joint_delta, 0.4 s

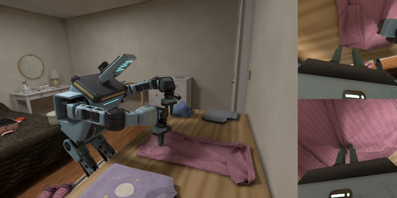R joints 118 8 -95 75 -93 86 -92, 549 -5 796, -1 -4 -100, -34 -94 4, 13. L joints 135 35 -94 93 100 -93 29, 547 173 939, 0 0 -100, -50 -87 -1, 32. Torso joints 333. Base. Camera 915 -903 1333, -43 87 -24, 90 43 -4

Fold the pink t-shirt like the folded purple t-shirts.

R497489499485498497497494 L500500500499500500499500
